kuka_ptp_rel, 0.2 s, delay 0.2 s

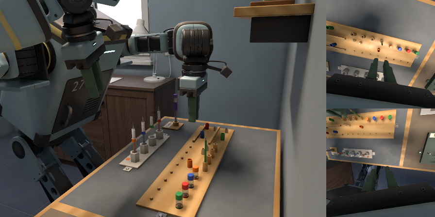R joints 120 73 -63 129 -64 99 -132, 357 -278 283, 0 25 -97, 24 -94 -24, 26. L joints 122 -5 -89 63 93 -92 68, 536 -82 171, -1 0 -100, 0 -100 0, 16. Torso joints 385. Base. Camera 742 -757 414, -39 87 -30, 92 40 -2

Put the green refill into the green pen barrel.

R: PTP_REL {A1 -0.08, A2 0.00, A3 -0.04, A4 -0.01, A5 -0.07, A6 -0.04, A7 -0.03}
L: PTP_REL {A1 -0.72, A2 -0.67, A3 -0.45, A4 -2.12, A5 -0.30, A6 0.60, A7 -1.47}
